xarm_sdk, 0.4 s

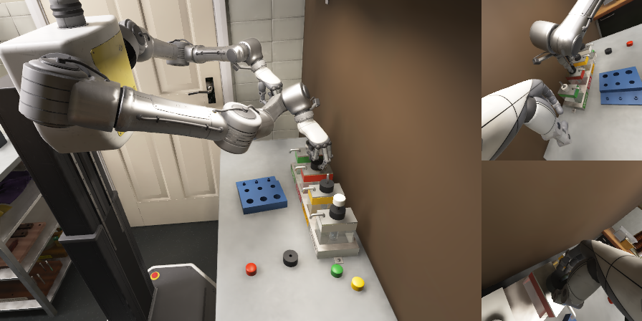R 683 75 1006, -1 0 -100, 46 -89 -1, 37, tips 14 23 134, 26 77 135, 6 77 135, -11 44 64. L 550 345 1099, 0 0 -100, -71 71 -1, 6, tips 17 -34 123, 18 -67 124, 7 -46 80, -11 -43 71. Base. Camera 431 -769 1615, -1 82 -57, 100 -3 -7
right.set_servo_cartesian([683.3, 75.2, 1005.8, -179.6, 0.1, 27.6])
right.set_gripper_position(305)
right.move_thumb(14.1, 23.4, 134.0)
right.move_index(26.0, 77.0, 135.4)
right.move_middle(6.3, 76.7, 135.1)
right.move_ring(-10.6, 43.8, 64.1)
left.set_servo_cartesian([549.9, 344.7, 1099.1, -179.7, 0.1, -134.9])
left.set_gripper_position(52)
left.move_thumb(17.0, -34.4, 122.6)
left.move_index(18.1, -67.3, 124.1)
left.move_middle(7.0, -46.4, 79.9)
left.move_ring(-10.5, -43.3, 71.2)
base.move(0.0, 0.0, 0.0)

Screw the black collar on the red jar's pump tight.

right.set_servo_cartesian([685.2, 75.4, 1006.7, -180.1, -0.1, 35.9])
right.set_gripper_position(338)
right.move_thumb(13.9, 21.3, 133.9)
right.move_index(25.7, 80.2, 135.6)
right.move_middle(6.3, 80.1, 135.3)
right.move_ring(-10.6, 43.7, 64.6)
left.set_servo_cartesian([550.7, 345.1, 1098.5, -179.7, 0.1, -134.9])
left.set_gripper_position(49)
left.move_thumb(17.2, -34.4, 122.7)
left.move_index(17.8, -66.9, 124.0)
left.move_middle(6.9, -46.6, 80.2)
left.move_ring(-10.4, -44.0, 70.8)
base.move(-0.1, 0.0, 0.0)
